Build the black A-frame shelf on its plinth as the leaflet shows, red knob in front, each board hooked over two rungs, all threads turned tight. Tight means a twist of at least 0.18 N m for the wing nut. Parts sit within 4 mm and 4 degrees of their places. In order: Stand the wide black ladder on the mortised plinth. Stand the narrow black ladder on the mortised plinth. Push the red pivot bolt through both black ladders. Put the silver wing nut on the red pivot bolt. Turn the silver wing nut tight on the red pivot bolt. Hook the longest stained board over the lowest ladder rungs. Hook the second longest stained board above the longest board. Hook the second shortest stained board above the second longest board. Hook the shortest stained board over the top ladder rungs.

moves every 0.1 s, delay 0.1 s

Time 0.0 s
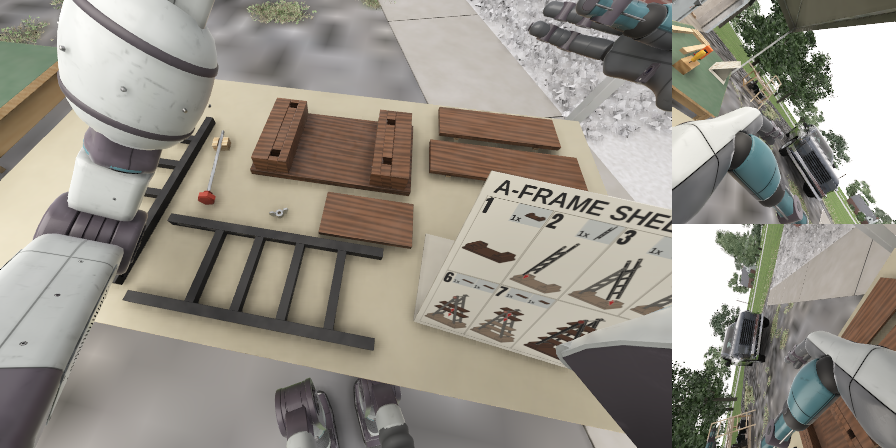C562 R575540347411487543534543584119t521486652i530630654m506630655e662478218 L447508401518497598598504483119t521513652i530370654m506370654e402592292 E486563

hold
R502495501498500496500 L492500495497500501500
R505487503495500489500 L479500487492500502500
R506481503494501484500 L466500479488500503500e472490489
R506479502493501483500 L457500474486499504500e465486486
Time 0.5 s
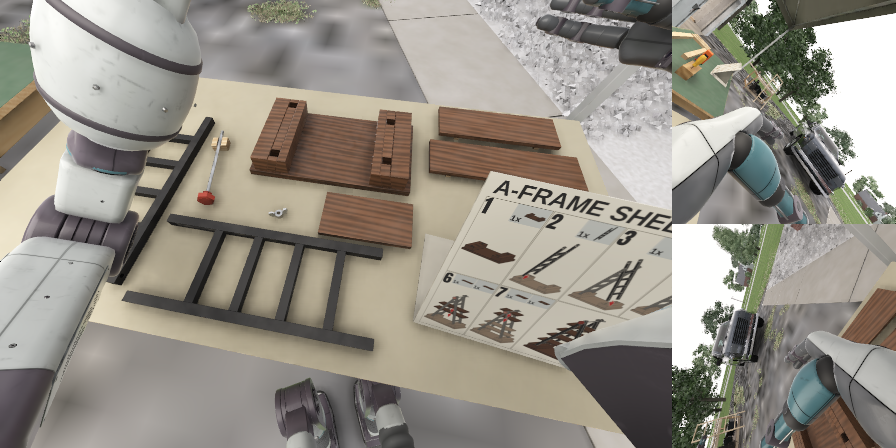C563 R577536348410501544540542581119t521486652i530630654m506630655e656468214 L439508396517507598598505482119t521514652i530370654m506370654e395590289 E486563

R507479504492500484500 L454501473484500505500e463484483
R512478507492499484500 L456504472483501505500e463484481
R517481508493498488500 L465504476485501505500e469487483
R517485507495497493500e532560487 L476503482489501504500e479491488
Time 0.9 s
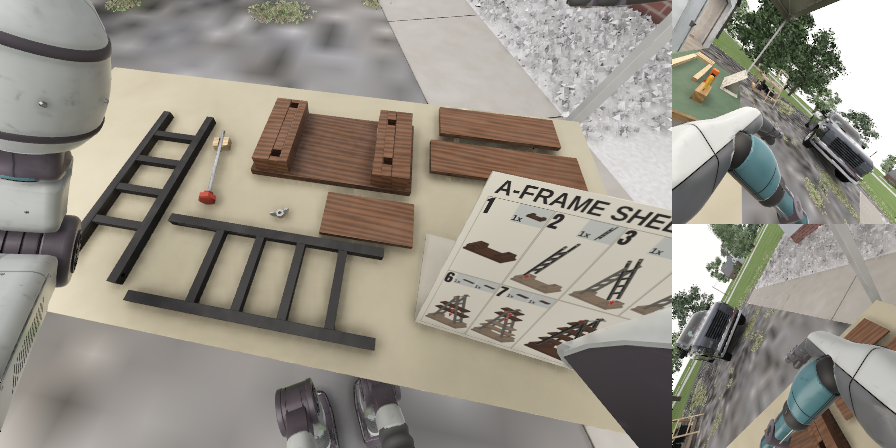C562 R582528350413525542549542577119t521486652i530630654m506630655e658472205 L421511384517530594598507480119t521514652i530370654m506370654e381584281 E486563

R515488507497496497500e524548498 L484502487492500503500e485493491
R513490507497495497500e515531503 L484503489493500502500e487493491
R511490507497495497500e511523505 L482503489494501502500e487494490
R516488508497493497500e513529510 L478505484492502503500e482494485
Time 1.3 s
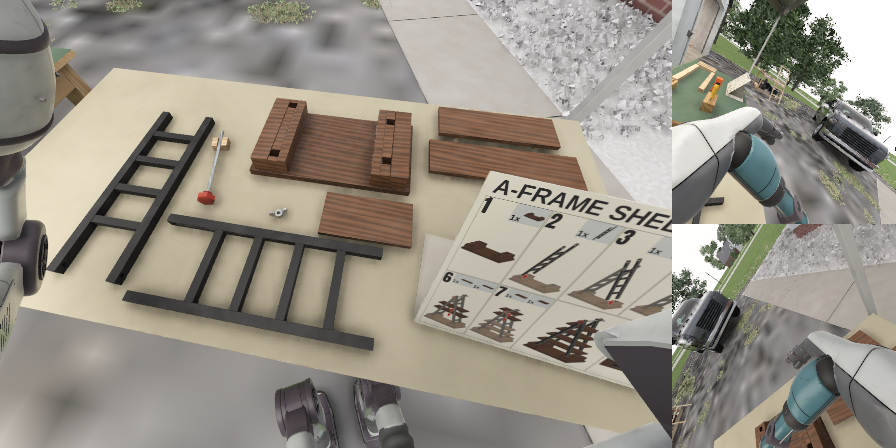C563 R588524353411531535546543578119t521486652i530630654m506630655e665488205 L413512379516540590597509478119t521514652i530370654m506370654e374582277 E486563

R525486513498489496500e518542518 L470508476489503504500e474492476
R530486517500486495500 L464509469487504506500e468491467
R526490517503485493500 L462511466486505506500e467491462
R518495516504486491500 L461512465487505506500e468492459
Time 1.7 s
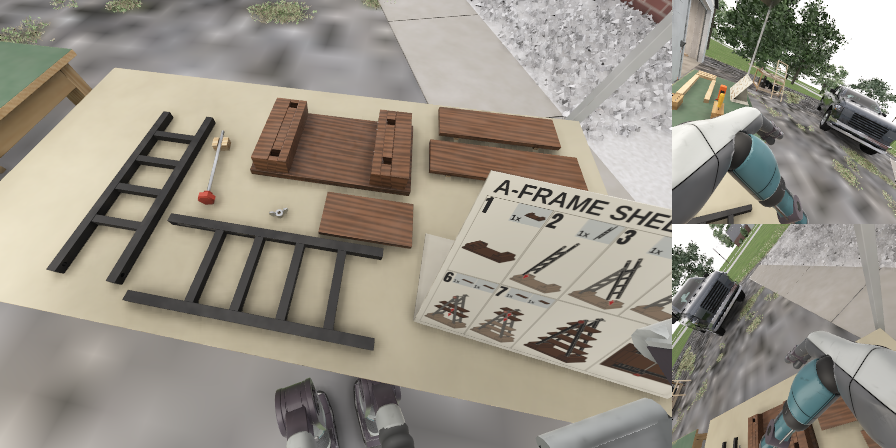C563 R598519358409538518534540585119t521486652i530630654m506630655e671504215 L399517366518556581595512471119t521514652i530370654m506370654e361579264 E486563

R512498514505487489500 L461513464488506506500e470493455
R508500514505489487500 L463513463488507507500e471493451
R506501513505491485500 L464512463489507507500e473492448
R504503513505492485500 L465513463490507508500e475492444
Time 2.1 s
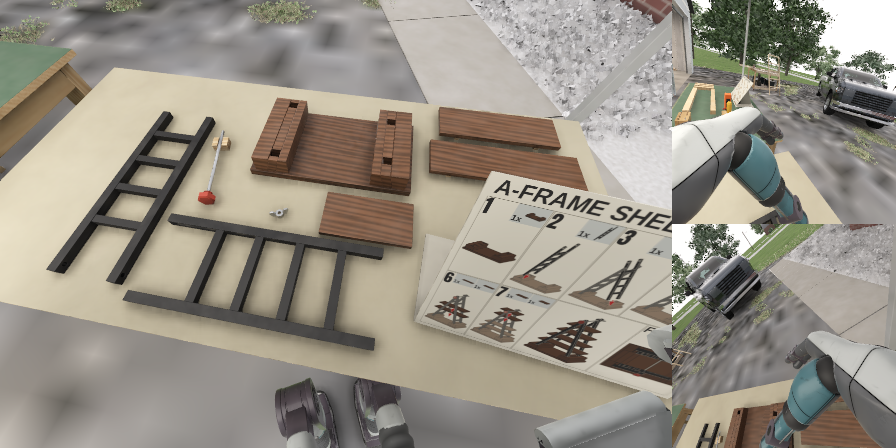C563 R603519364416554506525529592119t521486652i530630654m506630655e673509226 L384523350518570569590516460119t521514652i530370654m506370654e349576243 E486563

R500504512505492484500e499499521 L465513463491507508500e477492440
R498505512505493484500 L465513462492507508500
R497505511505494484500 L464512462493507509500
R497505511505494484500 L465510463493507510500e496507452
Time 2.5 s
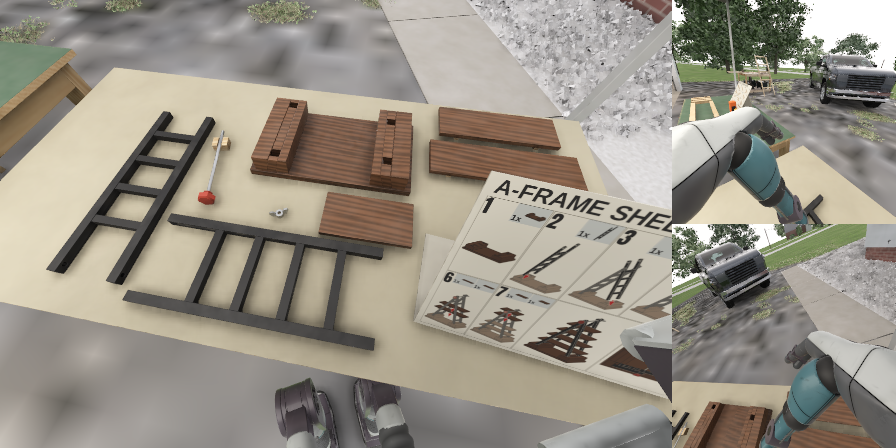C562 R603522369430571503520516597119t521486652i530630654m506630655e673510235 L369529334515580558583522449119t521514652i530370654m506370654e341572216 E486563

R497506511504495483500 L466510464493508511500e503516462
R497508512504496483500 L466511465494508511500e505516462
R496509511504496483500 L464509465494508512500e505515462
R496508509503495483500 L463508463494508513500e508518467
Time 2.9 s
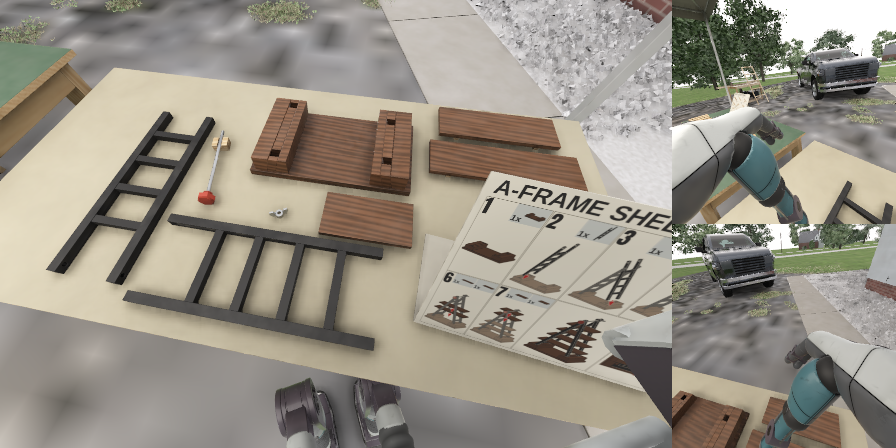C563 R603526373449586503516506599119t521486652i530630654m506630655e673513244 L353533318507587549572530437119t521514652i530370654m506370654e343579199 E486563

R498508508503496483500 L463508463495508514500e511521473
R500509508503496482500 L464509464495508514500e513522477
R501510507503497482500 L463509465494507514500e513520479
R503510506502497482500 L464509466494507514500
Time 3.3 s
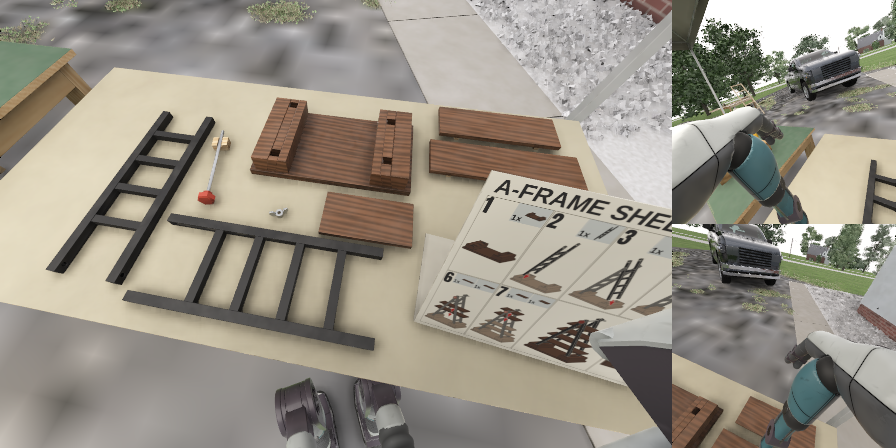C563 R604530377472596505511498599119t521486652i530630654m506630655e672519253 L337537302494590543556538427119t521514652i530370654m506370654e348589189 E486563

R506511505502497482500 L467508469495506513500
R508511504501498482500 L472507473495505512500
R511511503501498482500 L478505479496504510500
R510509502501498484500 L485503485497503507500
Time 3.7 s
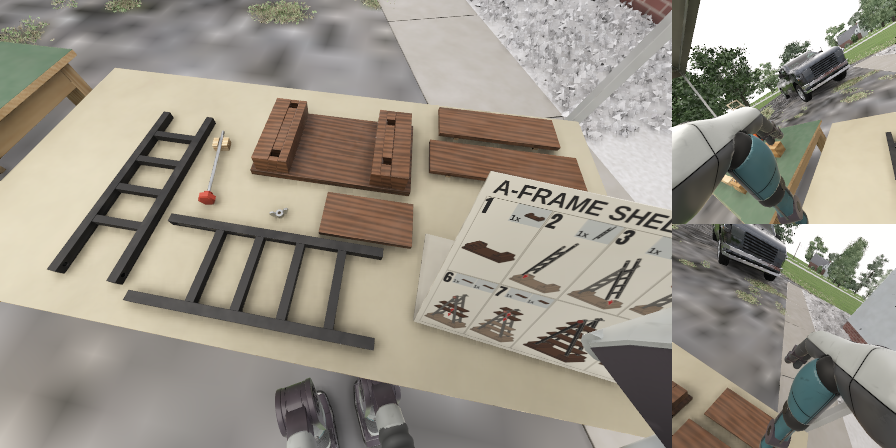C562 R609535379497600507506493600119t521486652i530630654m506630655e670524260 L324540290482591538543542420119t521514652i530370654m506370654e353595183 E486563

R506505501500499491500 L492502492
hold
hold
hold
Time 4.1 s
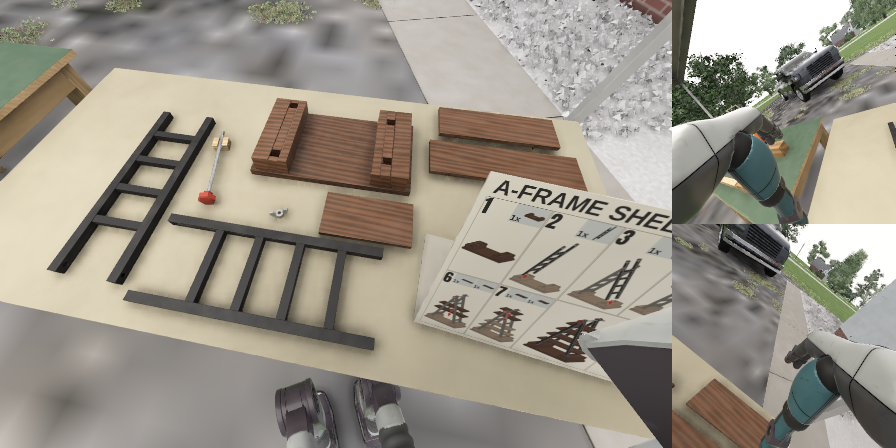C562 R610536379505600507505493600119t521486652i530630654m506630655e670525261 L322541288480591537541542419119t521514652i530370654m506370654e353595182 E486563

R500499499 L501499500
R500495499e500498500 L500495500
R500490499e500494501 L500490500e499490497
R500485500e500490501 L500485500501500501500e500484496
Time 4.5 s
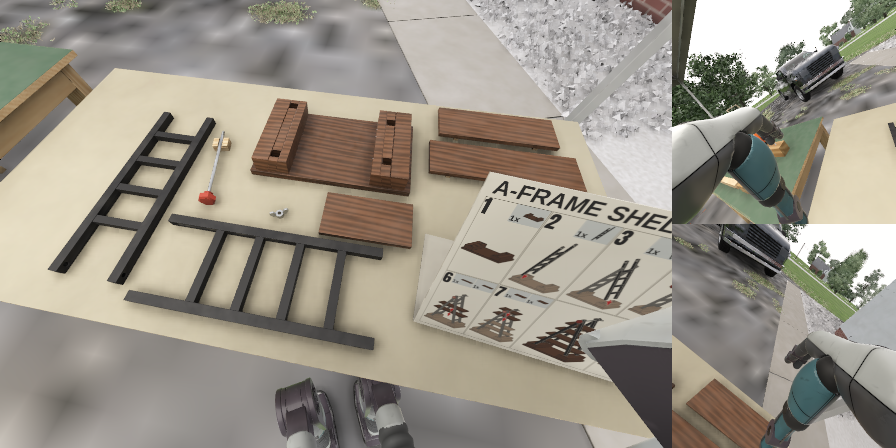C563 R610536379505600507505493600119t521486652i530630654m506630655e670526262 L322540288480591537541542419119t521514652i530370654m506370654e353595182 E486563

R500480500501500500500e499487502 L501480499e500480496
R500476500e498490506 L501476499e497475497
R500473500e497495510 L500474500e495473498
R499479500e497494509 L500478500e497477499
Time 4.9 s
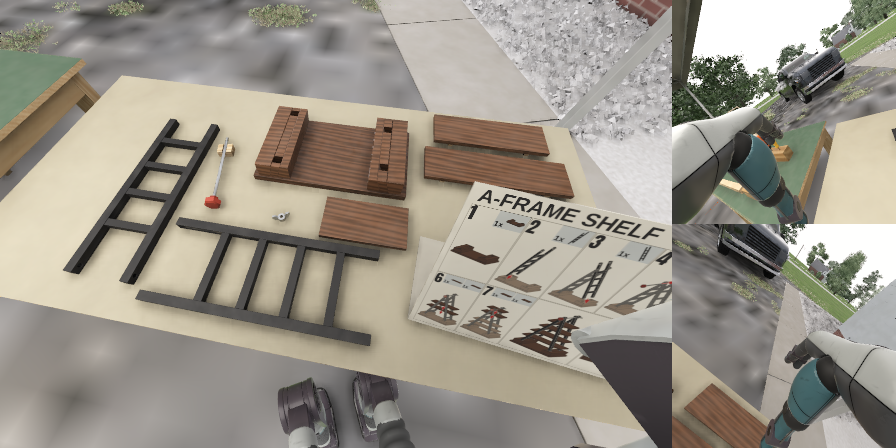C562 R610533381505600508505492600119t521486652i530630654m506630655e669530266 L322538290479590538540543419119t521514652i530370654m506370654e351593182 E486563

R500481500e497492507 L500481500e499480499
R500481500e498490505 L500482500e500481499
R500480500e498490505 L500480500e500480499
R500479500e497489505 L500479500e500479499
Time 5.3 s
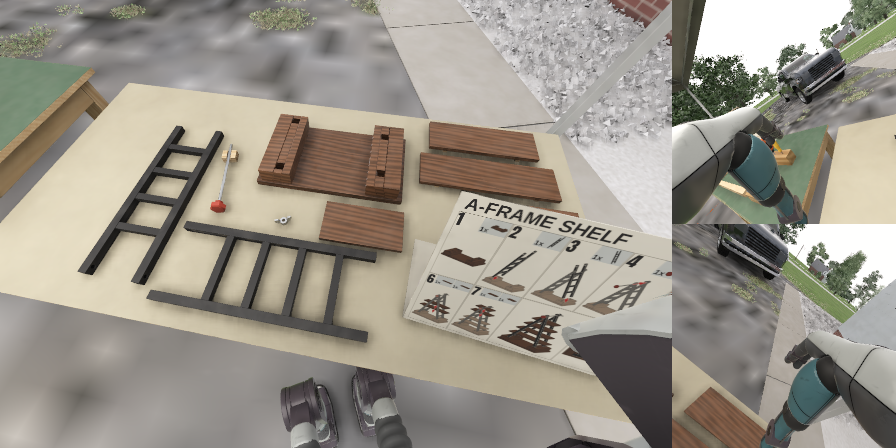C562 R609533383505600508505492600119t521486652i530630654m506630655e667534271 L321538292479590538540543419119t521514652i530370654m506370654e350592184 E486563

R500478500e497487505 L499477500e499477499
R500479500e498486504 L499479500e500479499
R500478500e498486504 L500478500e500479500
R500477500e497486504 L501478500e500478500
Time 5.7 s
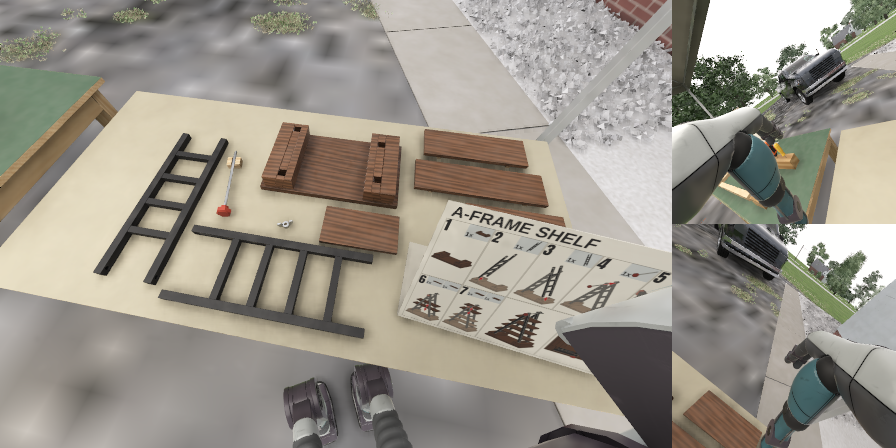C562 R609534385504600508505492600119t521486652i530630654m506630655e666538275 L321538294479590538540543419119t521514652i530370654m506370654e349592186 E486563

R500476500e498485503 L501477500e500477499
R500478500e498484502 L500478500e501478499
R500477500e498483502 L500476500501500500500e501477499
R500476500e498483502 L500476499e501477499
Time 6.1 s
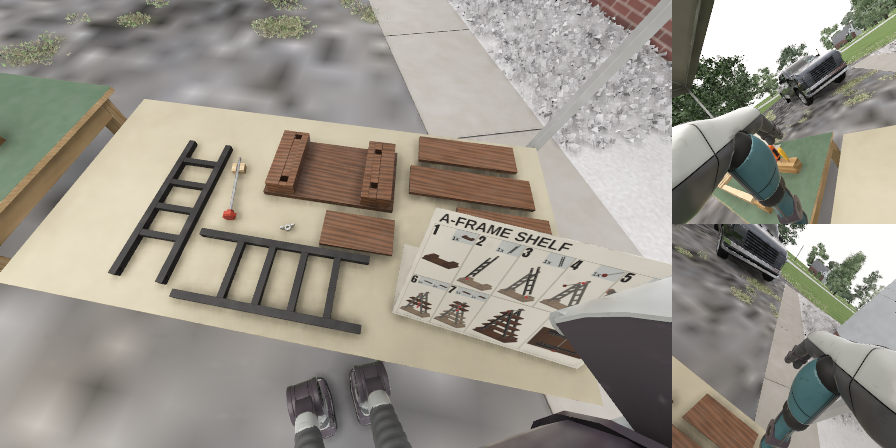C562 R608534388504600508505492600119t521486652i530630654m506630655e664542279 L320539297479590538540543419119t521514652i530370654m506370654e349593188 E486563

R500477500e497484502 L500477499e501477499
R500478500e497484501 L500479500e501477499
R500480500e498484500 L500480500e502478498
R500481500e497484500 L500481500e502478498
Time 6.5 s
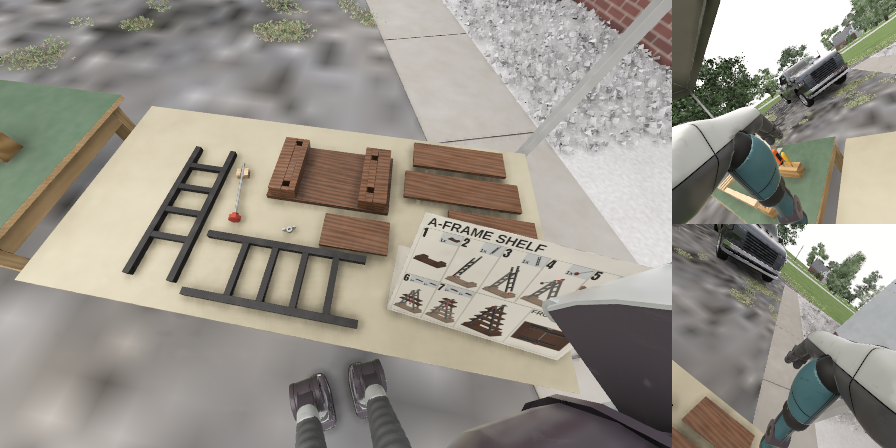C563 R607535392504600508505492600119t521486652i530630654m506630655e661545284 L319540301479590538540544420119t521514652i530370654m506370654e348594192 E486563

R500485500e498484499 L500484501e503480498
R500490501e499485497 L500490501499500500500e505484497
Re497492498 L500496501e504490497
R499501501499500499500 L500501501
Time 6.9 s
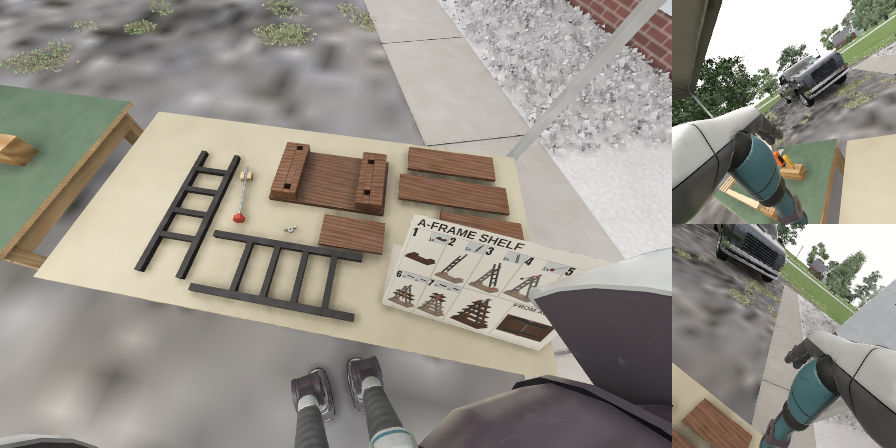C562 R606540398505600508505492600119t521486652i530630654m506630655e659550289 L318545307479590538540543419119t521514652i530370654m506370654e348597196 E486563

hold
L500498500500500500500
hold
L500498499
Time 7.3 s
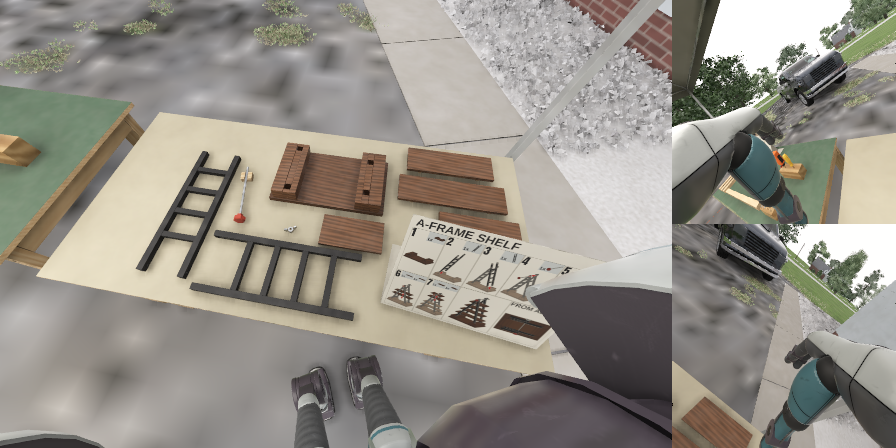C563 R606541398505600507505493600119t521486652i530630654m506630655e659550289 L318546306479591537540542419119t521514652i530370654m506370654e349597195 E486563

E504497
E522484
E547466
E566453
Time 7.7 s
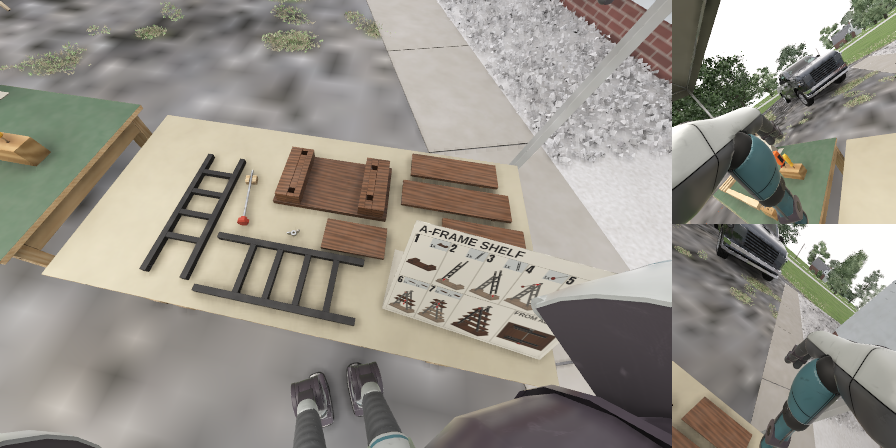C559 R618542388506600506512493599119t521486652i530630654m506630655e663551277 L323547319482591539534542416119t521514652i530370654m506370654e346598206 E490559

E565454
E545469
hold
hold
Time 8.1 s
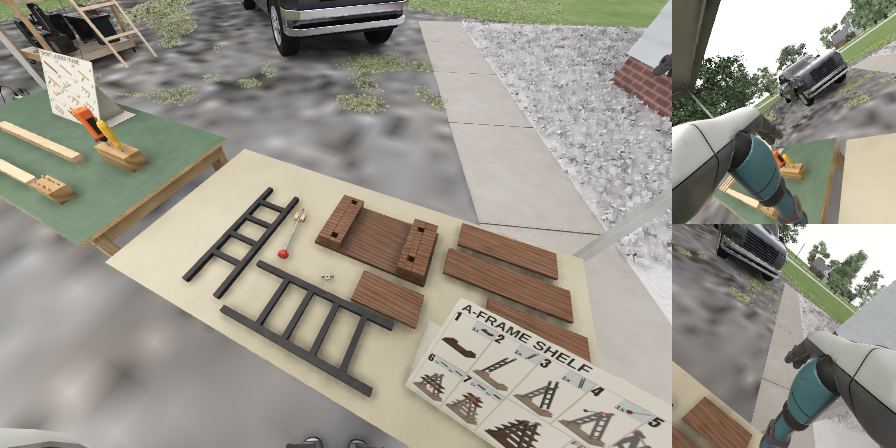C550 R649545356507600505534493594119t521486652i530630654m506630655e668554237 L347550354491591542515542411119t521514652i530370654m506370654e344601238 E503550

hold
hold
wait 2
L512509504499505502500t500498501i500502501m500502500
L524519508497511505500t500495501i500505501m500506500
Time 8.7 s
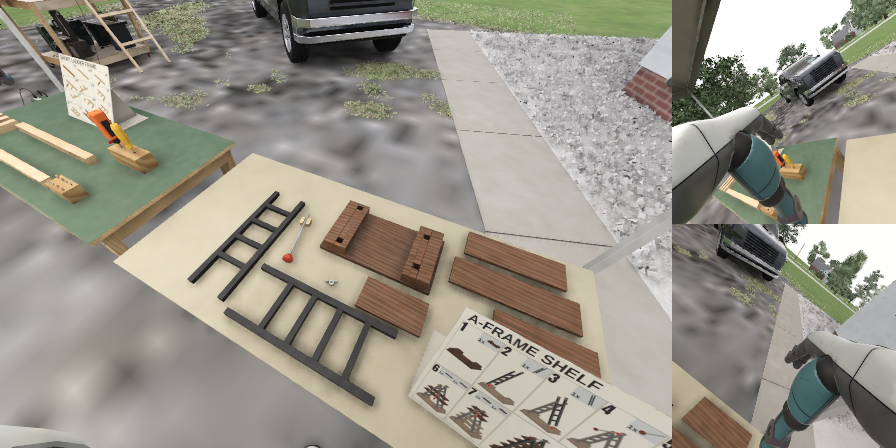C550 R651545354507600505535493593119t521486652i530630654m506630655e668554235 L350551356492591541511542410119t521513652i530371654m506370654e344602240 E504550

L532527511497514507500t500492501i500508501m500509500
L535529511497516507500t500491501i500509500m500510500
L537531510497517507500t500490500i500510500m500510500
L538530508497517507500t500490500i500510500m500510500
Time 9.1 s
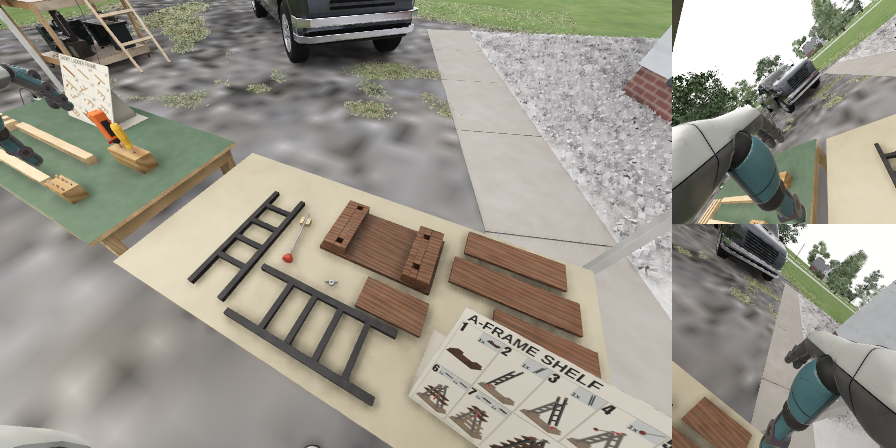C550 R651545354507600505535493593119t521486652i530630654m506630655e668554235 L365563360490592539486537408099t522502654i530383655m506382654e345604238 E504550

L539531506497517508500t500489500i500510500m500511500
L539531505497517508500t500489500i500510500m500511500
L541531502497517507500t500489500i500510500m500511500
L542530500497517507500t500490500i500510500m500510500
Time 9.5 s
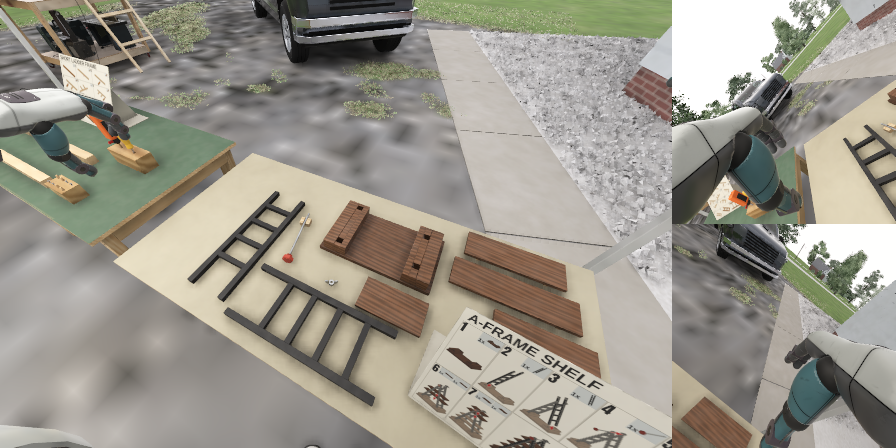C550 R651545354507600505535493593119t521486652i530630654m506630655e668554235 L381577362488592537460530413071t522488653i530396655m506396654e345604237 E504550

L543530497497517508500t500491500i500511500m500510500e502502501
L544530495498517508500t500491500i500511500m500511500
L545531492498517507500t500491500i500505500m500505500
L544531489497517507500t500498500i500504500m500504500
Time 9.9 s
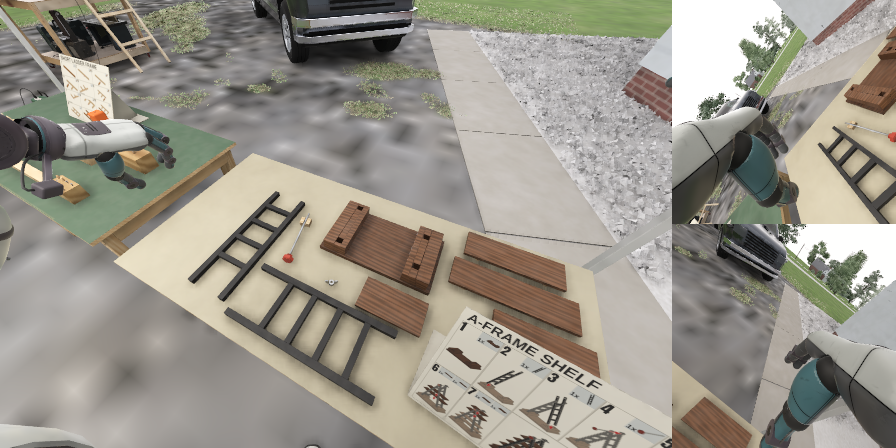C550 R651546354507600505535493593119t521486652i530630654m506630655e668554235 L400590360486592537437520425047t522476653i530409655m506409654e346605238 E504550

L543531486497517507500t500497500
L542531485497517507500t500499500i500503500
L540532483497518506500t500494499i500505499m500503499e502504502
L536532483497518505500t500499500i500500499m500501500
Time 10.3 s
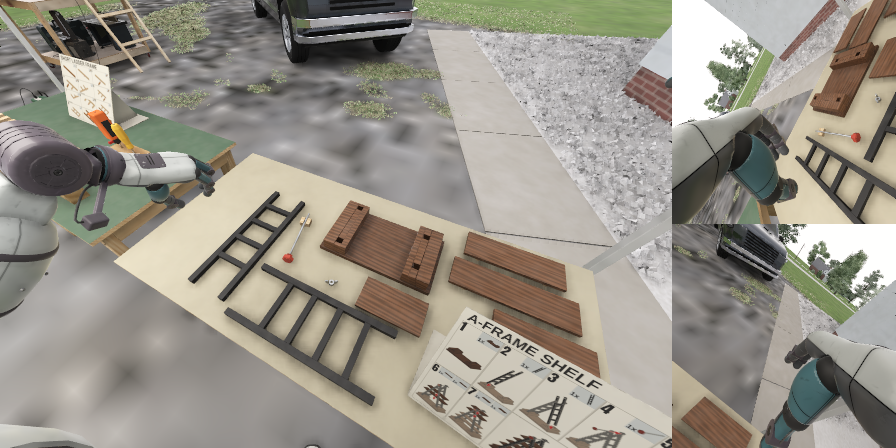C550 R651545354507600505535493593119t521486652i530630654m506630655e668554235 L418604354484592537418509443041t522473653i530413655m506411654e346604239 E504550

L533533482496518503500i500498500
L530532483495518503500m500499500
R500500500 L528533483495518503500m500499500
L527532483495518503500
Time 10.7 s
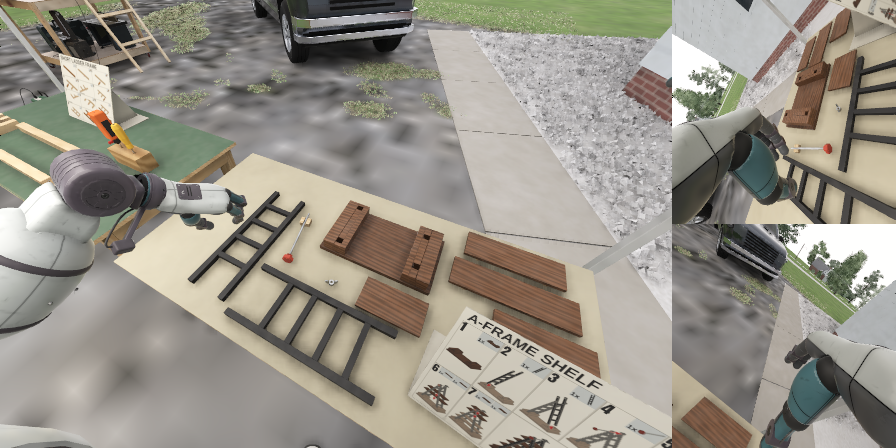C550 R651545354507600505535493593119t521486652i530630654m506630655e668554235 L432618347488593535406501466042t522473653i530411655m506411654e347605240 E504550

L526532482494518502500e507508508
L525531482494518502500e509510509
L525531482493518502500e510511511
L525529482493518501500
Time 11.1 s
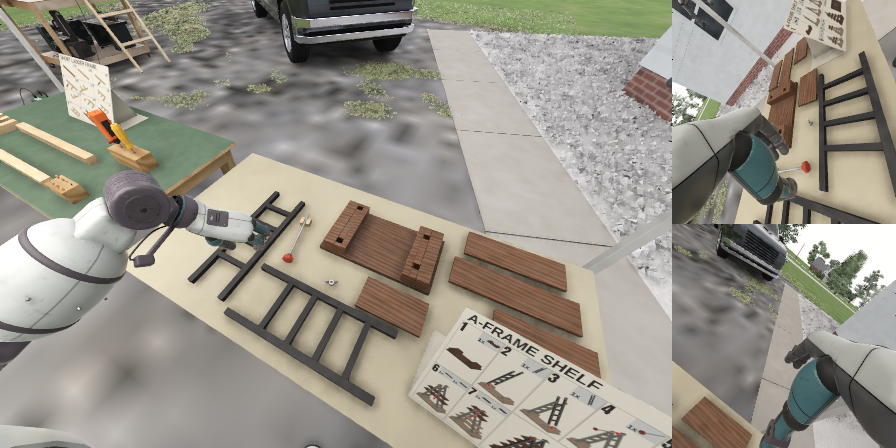C550 R651545354507600505535493593119t521486652i530630654m506630655e668554235 L443632339493595529400495493042t522473653i530411655m506411654e350609244 E504550

L526528480493517501500
L527528479492517501500
L527527479492517501500
L528527478492517501500
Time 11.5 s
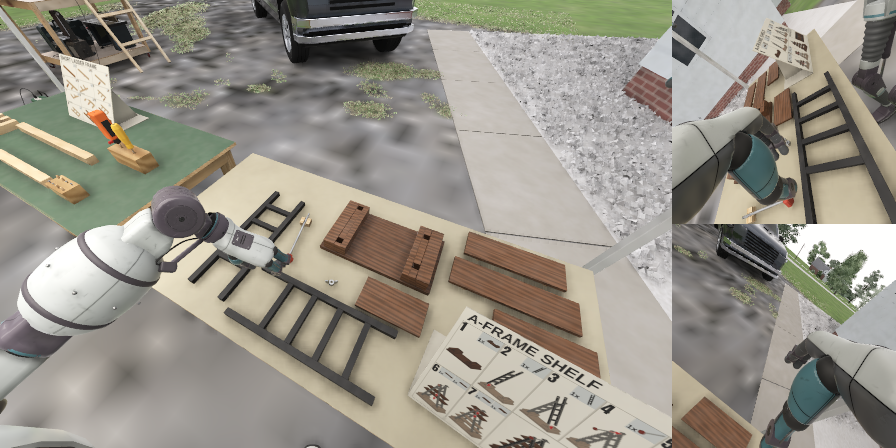C550 R651545354507600505535493593119t521486652i530630654m506630655e668554235 L454644329497598520402493519042t522473653i530411655m506411654e356615250 E504550

L528526477491517501500
L529524476491517501500
L528522476491516500500
L527520477492514500500
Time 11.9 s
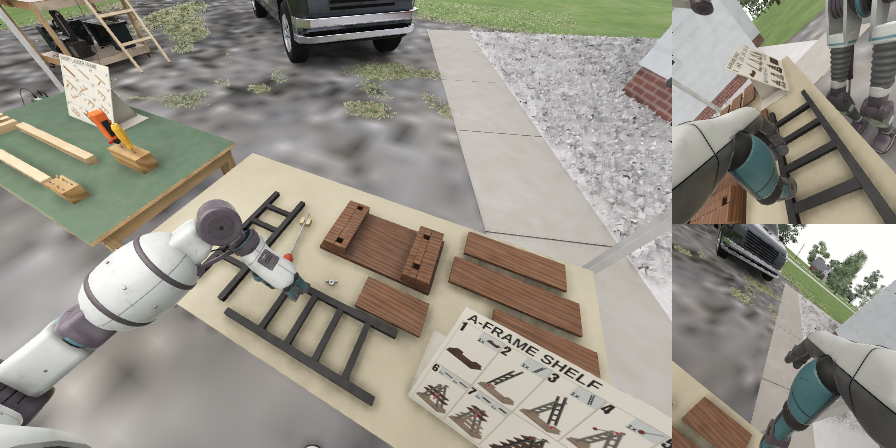C550 R651545354507600505535493593119t521486652i530630654m506630655e668554235 L467655319500600508410496543042t522473653i530411655m506411654e365622256 E504550

L522516480493512500500
L517512484494509500500
L509506491496505500500
hold
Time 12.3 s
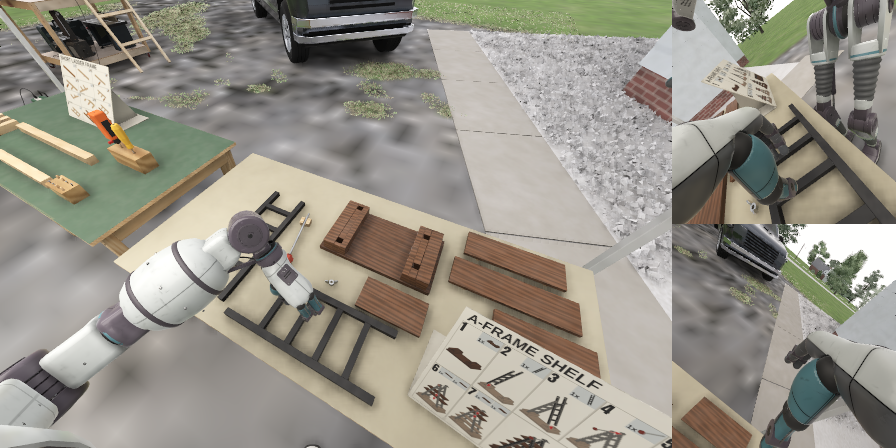C550 R651545354507600505535493593119t521486652i530630654m506630655e668554235 L474661312500600500417500555042t522473653i530411655m506411654e371626260 E504550

L500500500
hold
L500502500
L500513501e503505495
L499526502501500500500e504508492
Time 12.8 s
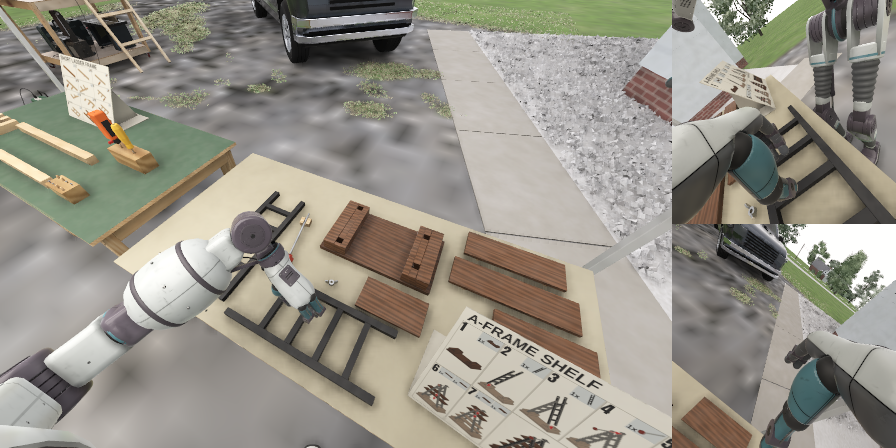C550 R651545354507600505535493593119t521486652i530630654m506630655e668554235 L474661312500600500417500555042t522473653i530411655m506411654e372627259 E504550

L499534503e504508491
L499534503
L499530503501500501500
L499524501
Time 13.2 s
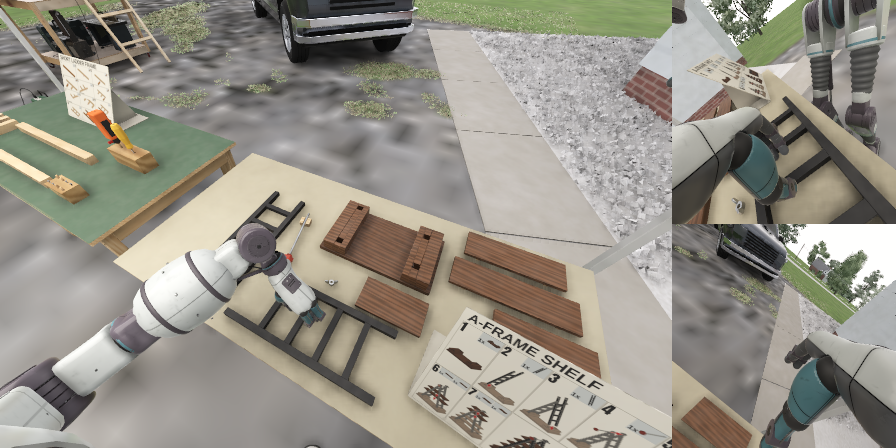C550 R651545354507600505535493593119t521486652i530630654m506630655e668554235 L474675313500600500417500556042t522473653i530411655m506411654e374630256 E504550

L500517501
L500513500
L500507500
hold
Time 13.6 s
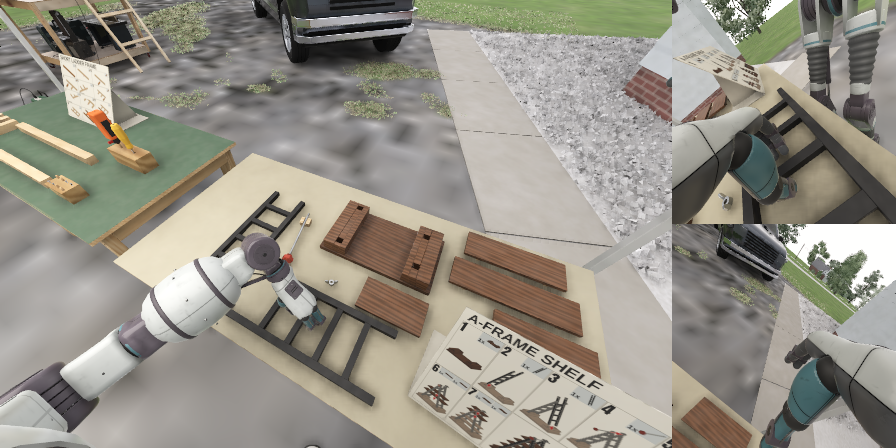C550 R651545354507600505535493593119t521486652i530630654m506630655e668554235 L473682313499600501417499556042t522473653i530411655m506411654e375631255 E504550

hold
Lt500497500i500502500m500501500
Lt500494500i500505500m500505500
hold
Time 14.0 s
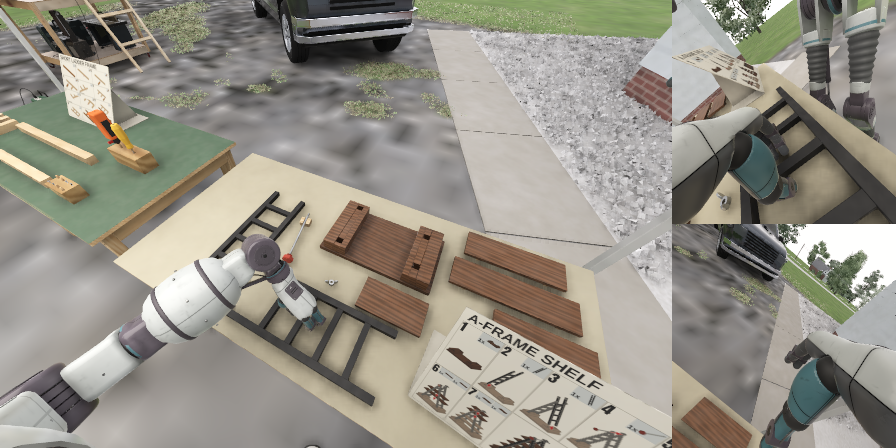C550 R651545354507600505535493593119t521486652i530630654m506630655e668554235 L473682313499600501417499556038t522471653i530413655m506412654e375631255 E504550

Lt500495500i500505500m500505500
Lt500495500i500505500m500505500
Li500505500m500505500
Lt499496500i500505500m500505500
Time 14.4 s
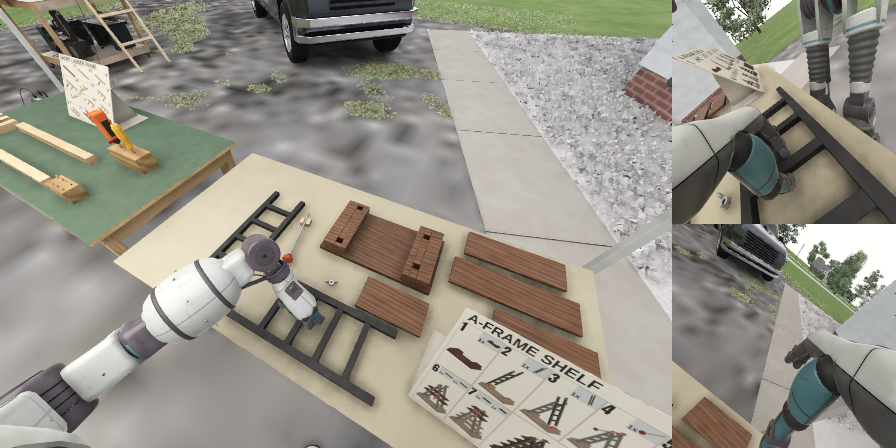C550 R651545354507600505535493593119t521486652i530630654m506630655e668554235 L473682313499600501417499556025t522464653i530420655m506419654e375631255 E504550

Lt499495500i500505500m500505500
Lt500495500i500505500m500505500
Lt500495500i500505500m500505500
Lt500500499i500500499m500505500
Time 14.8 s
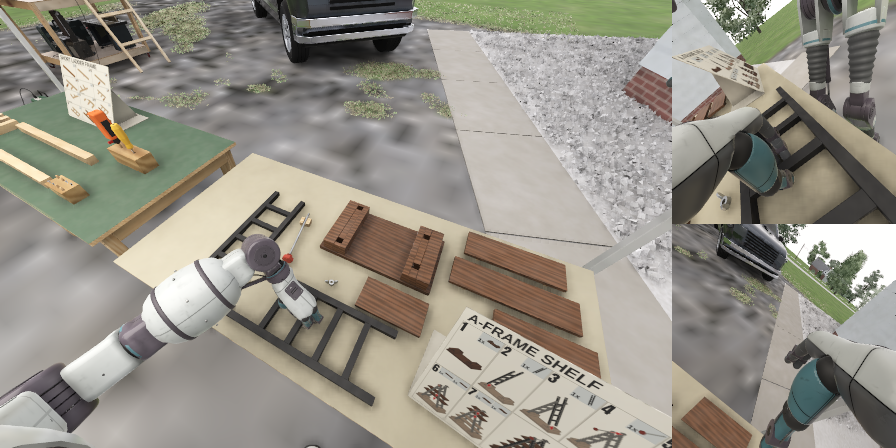C550 R651545354507600505535493593119t521486652i530630654m506630655e668554235 L473682313499600501417499556016t521460654i530424655m506425654e375631255 E504550

Lt500498499i500502499m499500500
Lt501488497i500508498m500502499
Lt502479494i500514496m500505497
Lt503473491i500518494m501508496
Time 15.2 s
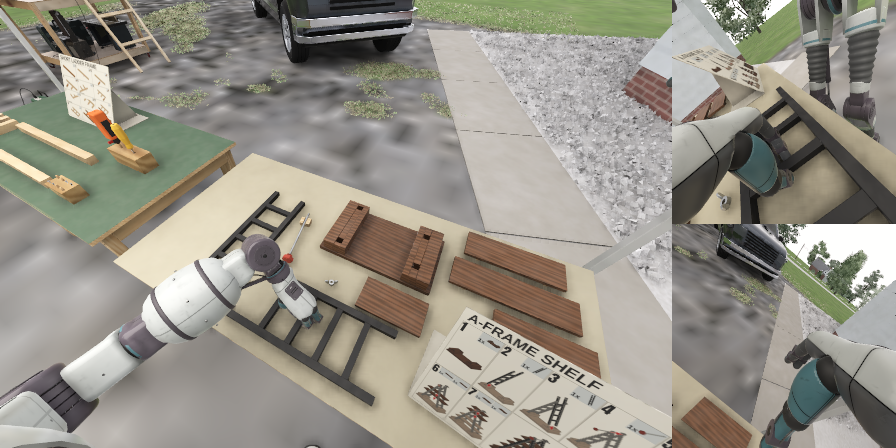C550 R651545354507600505535493593119t521486652i530630654m506630655e668554235 L473682313499600501417499556013t521459653i530425655m506426654e375631255 E504550

hold
hold
Lt504475491
hold
Lt503475491
hold
hold
Lt502475491
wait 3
L500493500
L500484500
L500475500
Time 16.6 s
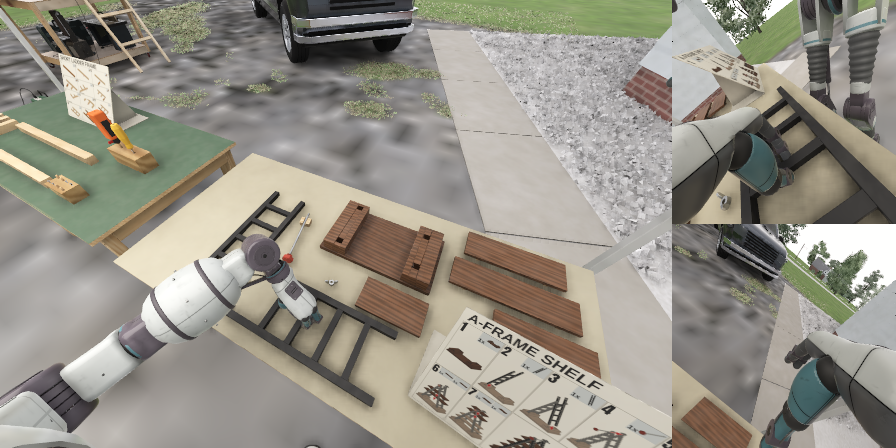C550 R651545354507600505535493593119t521486652i530630654m506630655e668554235 L473681313499600501417499555012t522458653i531425655m506426654e374630255 E504550

L500471500
L500472500
L500477500
L500487500
